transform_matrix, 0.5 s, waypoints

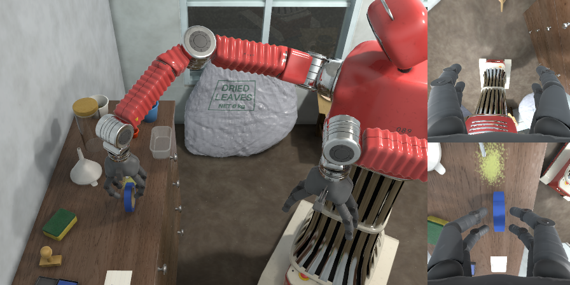R 560 -583 81, 0 0 -100, -52 85 0, 38, tips 19 -27 147, 18 27 146, -18 27 147, -18 -27 147. L 505 -44 265, 0 0 -100, 0 -100 0, 126, tips 18 74 147, 18 -74 147, -18 -74 147, -18 74 147. Camera 1113 30 1040, -62 -36 -70, -50 87 0
right matrix: -0.854 -0.520 0.000 0.560 -0.520 0.854 -0.004 -0.583 0.002 -0.003 -1.000 0.081; gripper: 0.038; thumb: 0.019 -0.027 0.147; index: 0.018 0.027 0.146; middle: -0.018 0.027 0.147; ring: -0.018 -0.027 0.147
left matrix: 1.000 0.001 -0.002 0.505 0.001 -1.000 0.000 -0.044 -0.002 0.000 -1.000 0.265; gripper: 0.126; thumb: 0.018 0.074 0.147; index: 0.018 -0.074 0.147; middle: -0.018 -0.074 0.147; ring: -0.018 0.074 0.147

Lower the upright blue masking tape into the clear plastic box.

right matrix: -0.854 -0.520 0.000 0.556 -0.520 0.854 -0.004 -0.584 0.002 -0.003 -1.000 0.081; gripper: 0.017; thumb: 0.019 -0.014 0.147; index: 0.018 0.018 0.146; middle: -0.018 0.016 0.147; ring: -0.018 -0.018 0.147
left matrix: 1.000 0.001 -0.001 0.505 0.001 -1.000 0.000 -0.044 -0.001 0.000 -1.000 0.265
